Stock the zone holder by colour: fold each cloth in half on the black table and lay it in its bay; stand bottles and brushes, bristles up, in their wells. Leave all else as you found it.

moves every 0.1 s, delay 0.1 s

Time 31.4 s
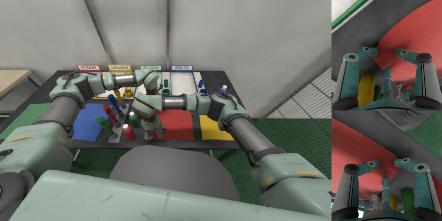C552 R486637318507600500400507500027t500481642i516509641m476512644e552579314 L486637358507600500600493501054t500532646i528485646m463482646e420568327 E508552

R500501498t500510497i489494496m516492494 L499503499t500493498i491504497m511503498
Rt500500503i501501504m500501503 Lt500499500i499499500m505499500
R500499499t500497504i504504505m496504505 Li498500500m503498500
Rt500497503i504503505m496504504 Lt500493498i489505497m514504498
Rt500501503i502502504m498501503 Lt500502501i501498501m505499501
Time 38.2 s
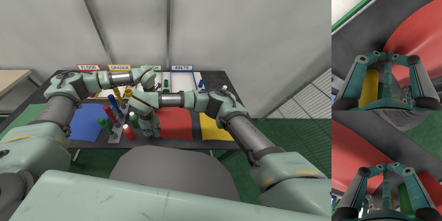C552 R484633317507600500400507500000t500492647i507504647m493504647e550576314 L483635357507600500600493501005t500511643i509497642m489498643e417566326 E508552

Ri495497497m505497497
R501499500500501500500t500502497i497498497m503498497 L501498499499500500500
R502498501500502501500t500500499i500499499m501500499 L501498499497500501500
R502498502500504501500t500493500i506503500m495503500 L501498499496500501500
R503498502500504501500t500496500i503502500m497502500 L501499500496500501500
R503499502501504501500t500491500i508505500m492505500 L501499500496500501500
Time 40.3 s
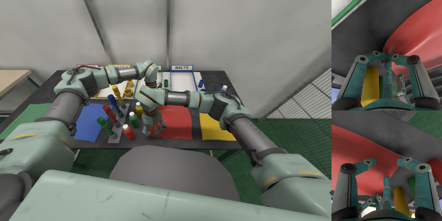C552 R486633322501600500402501520056t500464647i531518646m469518646e554579314 L483634357503598478600497501005t500511643i509497642m489498643e426564329 E508552

R502498500500504501500t500492500i507504500m493504500 L501498499
R501498500500504501500
R501501499
R500503499
R501506499
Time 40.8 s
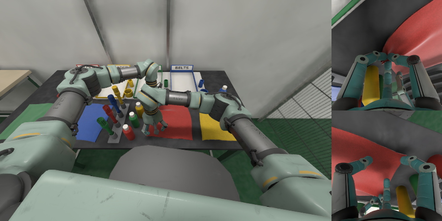C552 R486633323500600500403500525073t500455647i538522646m462522646e555580313 L483634357502597474600498501005t500511643i509497642m489497643e427564329 E508552

R501507499
R501507499
R501507499
R501507499
R501507499
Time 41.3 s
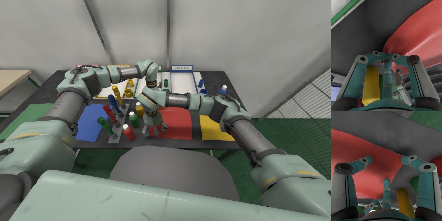C552 R486636323500600500403500525073t500455647i538522646m462522646e555582313 L483634357502597474600498501005t500511643i509497642m489497643e427564329 E508552

R501506499
R501505499m499501500
R501505499
R501505499t500501500i501501501m499501501
R501505499500500500500
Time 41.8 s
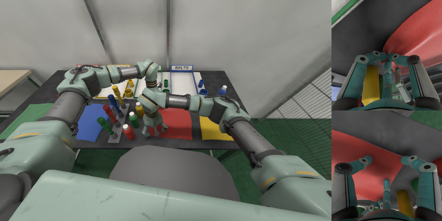C552 R486637323500600500403500525073t500455647i538522646m462522646e555582313 L483634358502597474600498501005t500511643i509497642m489497643e427564330 E508552

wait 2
Rm499502501
Ri502501501
Ri502502501m498502501 L500499499
hold
L499500500
hold
Rt500502500
L500499499
Rm497503501
Rt500504500i499500501m500501501
Rt500506499i493496499m507496499
Rt500513498i484491497m516491497
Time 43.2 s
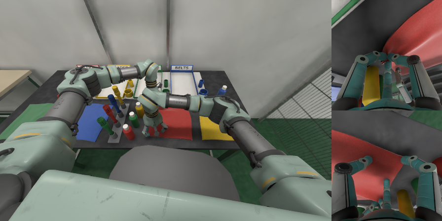C552 R486637323500600500403500525073t500455647i538522646m462522646e555583313 L483634358502597474600498501005t500511643i509497642m489497643e427564330 E508552

Rt500519496i477487494m523487494
Rt500519495i475486492m524487492
Rt500517496i480489493m521488493
Rt500513498i492495498m509495498
Rt500506500i502501502m499501502
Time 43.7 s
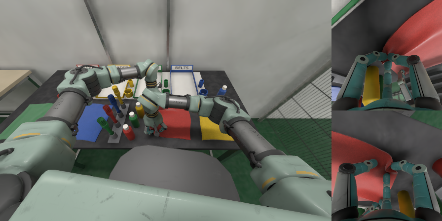C552 R486638323501600500403501525024t500471643i513508639m487508639e555583313 L483634358502597474600498501005t500511643i509497642m489497643e427564330 E508552

Rt500497502i513507506m488507506
Rt500491503i519511507m481511507
Rt500491502i517510505m483510505
Rt500491502i515509503m484509503
Rt500490502i514509503m485509503
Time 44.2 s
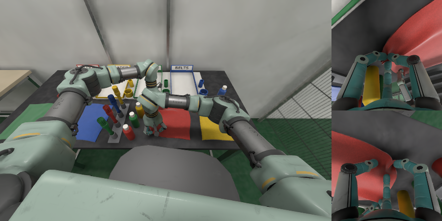C552 R486637323500600500403500525043t500468645i525514644m476514645e555582313 L483634358502597474600498501005t500511643i509497642m489497643e427564330 E508552

Rt500490503i513508503m485509503
Rt500490503i513508503m486509503
Rt500490502m487508502
Rt500495502i507504502m493505502
Rt500502500i497498500m503499500
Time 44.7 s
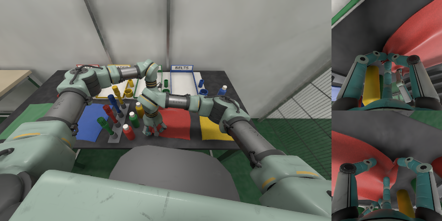C552 R486637323500600500403500525055t500465646i531518646m469518646e555582313 L483634358502597474600498501005t500511643i509497642m489497643e427564330 E508552

Rt500508498i490495498m510495498
Rt500512497i485491496m515492496
Rt500513496i484490495m517491495
Rt500518494i477487491m522488491
Rt500516495i485491494m514491494
Rt500512497i493496498m506496498
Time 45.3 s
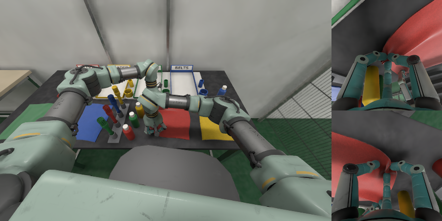C552 R486638323500600500403500525012t500481642i510506639m490505639e555583313 L483634358502597474600498501005t500511643i509497642m489497643e427564330 E508552

Rt500503501i501501503m499501503
Rt500501502i503502503m498502503
Rt500499502i505503503m496503503
Rt500495502i509505504m492505504
Rt500492503i512507505m489507505
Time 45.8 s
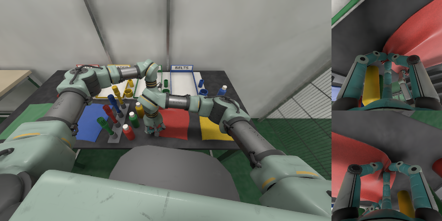C552 R486638323500600500403500525018t500481643i514508642m487507642e555583313 L483634358502597474600498501005t500511643i509497642m489497643e427564330 E508552

Rt500491503i511507504m489507504
Rt500490504i511507504m489507504
R501503498t500489504i511507504m488508504
Rt500489504i511507504m488508504
Rt500493503i507504503m493505503
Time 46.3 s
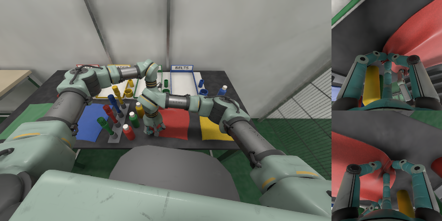C552 R486637323500600500403500525031t500477645i520512645m479512645e555583313 L483634358502597474600498501005t500511643i509497642m489497643e427564330 E508552

Rt500500501i499499501m502500501
Rt500505499i492496498m509496498
Rt500509497i488493495m513493495
Rt500510496i486492494m515492494
Rt500515494i484490491m517490491
Rt500515494i487492493m514492492
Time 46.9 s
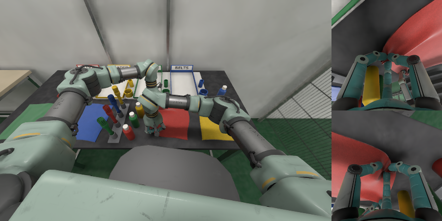C552 R486638323500600500403500525010t500483643i509505641m490505641e555583313 L483634358502597474600498501005t500511643i509497642m489497643e427564330 E508552

Rt500517493i484492491m516492490
Rt500517492i483491489m518491489
Rt500519491i481490487m520490487
Rt500519490m521490486
Ri480489486
Rt500520490
Rm521490485
hold
Rt500520489m522489485
Ri479489485
hold
Rm522489484
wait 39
R499500499 L500496499
R499497499 L501492499
R500493499 L502489499
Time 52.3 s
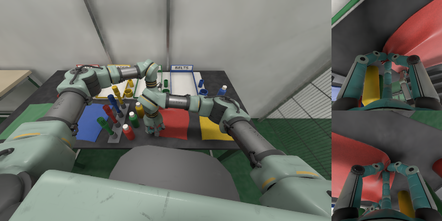C552 R486637323501600500403501525007t500485644i509504642m491503642e555582313 L483634358502597474600498501005t500511643i509497642m489497643e427564330 E508552

R501489499 L504487499
R503485498t500520489i478488484 L505485498
R504483498 L507484498
R505483498 L508484498
R505484498t500520488 L508484498
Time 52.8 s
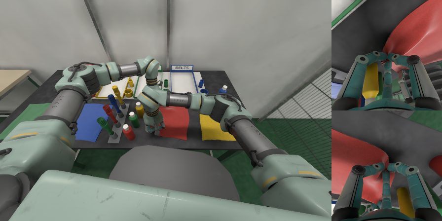C552 R487634323500600500403500525007t500486644i509505642m491504642e556580313 L484630357502597474600498501005t500511643i509497642m489497643e428561330 E508552

R506485498 L508485498
R506486498 L509485498
R507487498 L510487498
R508488498 L511487498
R510489498 L513487498
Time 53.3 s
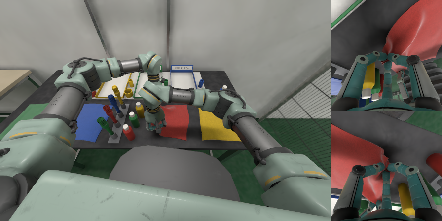C552 R489628322500600500403500525007t500486644i509505643m491504642e559576315 L488624357502597474600498501005t500511643i509497642m489497643e430558331 E508552

R511489498 L515487498
R513489498 L517487498
R514489498 L519487498
R515490497 L520488498
R516491498 L522488498
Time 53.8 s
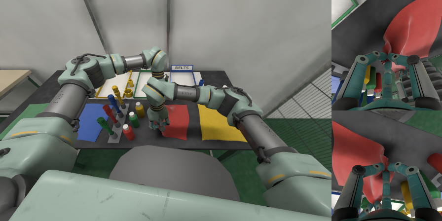C552 R493624322500600500403500525007t500486644i509505643m491504642e563574315 L494619357502597474600498501005t500511643i509497642m489497643e436555332 E508552

R517492498 L522490498
R517493498 L522491498
R516495497 L521493498
R515496497 L520495498
R514498497 L519497498
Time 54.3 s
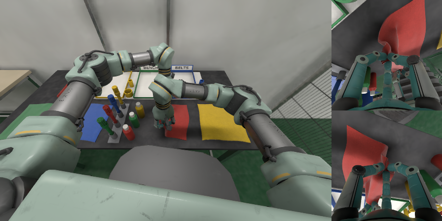C552 R500621322500600500403500525007t500486644i509505643m491504642e569572315 L502616357502597474600498501005t500511643i509497642m489497643e443553333 E508552

R514499497 L519500498
R514502497 L520503498
R515504497 L521506497
R515506497 L522509497
R515507497 L522511498
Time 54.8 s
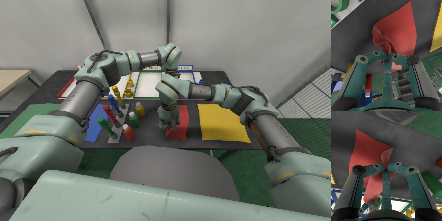C552 R505622321500600500403500525007t500486644i509505643m491504642e575573313 L510617356502597474600498501005t500511643i509497642m489497643e451554333 E508552

R515508497 L521512498
R515508497 L521513498
R514509497 L520514498
R513509497 L519514498
R511509497 L517514498
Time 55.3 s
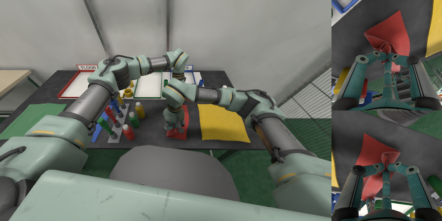C552 R511626321500600500403500525007t500486644i509505643m491504642e581575311 L519623356502597474600498501005t500511643i509497642m489497643e460558332 E508552

R510508497 L515512498
R508507497 L512511498
R507506497m522489484 L510509499
L506505499
hold
